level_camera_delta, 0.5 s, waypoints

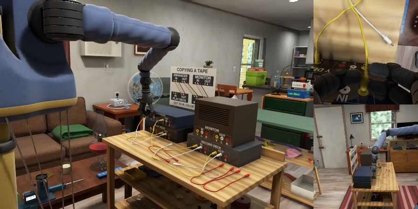R -55 398 1693, 7 100 6, -66 0 75, 11, tips 0 -18 159, 15 15 160, -15 15 160. Base. Camera 1319, 1 18 98, 100 -3 0

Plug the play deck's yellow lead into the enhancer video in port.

R497506498503502497499t500502500i500499500m500499500 B500500500
